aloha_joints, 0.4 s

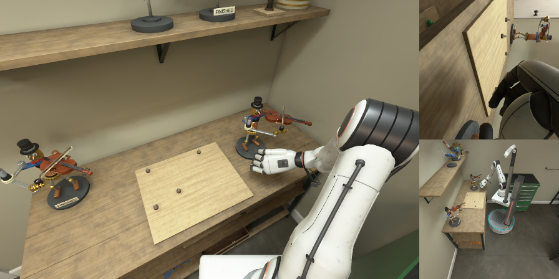R joints 34 38 111 44 82 126, 604 -90 70, 74 26 -62, -33 94 0, 17, tips 24 40 155, 25 94 157, 9 62 105, -14 57 94, -31 56 85. Torso joints 534. Base. Head 0 45. Camera 23 155 803, 71 0 -71, 0 -100 0
[0.597, 0.661, 1.930, 0.771, 1.424, 2.202, 0.12, 0.024, 0.040, 0.155, 0.025, 0.094, 0.157, 0.009, 0.062, 0.105, -0.014, 0.057, 0.094, -0.031, 0.056, 0.085, 0.534, 0.000, 0.000, 0.000, -0.001, 0.787]

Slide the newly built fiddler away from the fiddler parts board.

[0.576, 0.663, 2.091, 1.181, 1.252, 2.068, 0.12, 0.024, 0.039, 0.155, 0.025, 0.094, 0.157, 0.008, 0.062, 0.105, -0.014, 0.057, 0.093, -0.030, 0.056, 0.084, 0.534, 0.000, 0.000, 0.000, -0.001, 0.786]
